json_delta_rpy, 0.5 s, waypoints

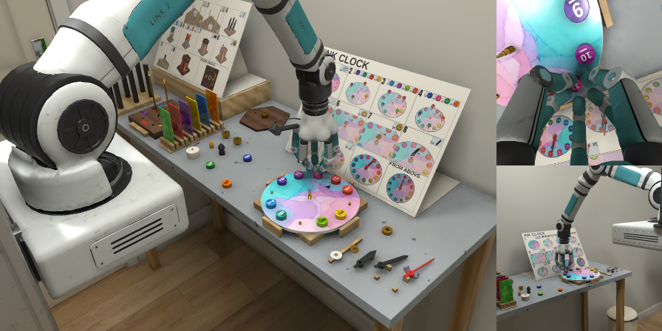R 636 119 60, 0 0 -100, 98 21 0, 22, tips 0 -18 146, 18 -6 146, 11 15 145, -11 15 146, -18 -6 146. Base. Camera -62 -584 721, 48 68 -55, 79 -61 -7

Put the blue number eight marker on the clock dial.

{"arm": {"position": {"x": -50.3, "y": 188.4, "z": 5.4}, "rotation": {"roll": 0.0, "pitch": 0.1, "yaw": 16.8}, "grip": 0.19, "thumb": {"thumb_x": 0.0, "thumb_y": -4.5, "thumb_z": 0.9}, "index": {"index_x": 4.4, "index_y": -1.1, "index_z": 0.9}, "middle": {"middle_x": 2.2, "middle_y": 3.3, "middle_z": 0.9}, "ring": {"ring_x": -2.2, "ring_y": 3.3, "ring_z": 0.9}, "little": {"little_x": -4.5, "little_y": -2.0, "little_z": 1.1}}, "base": {"forward": -0.1, "left": 0.0, "turn_left": 0.0}}
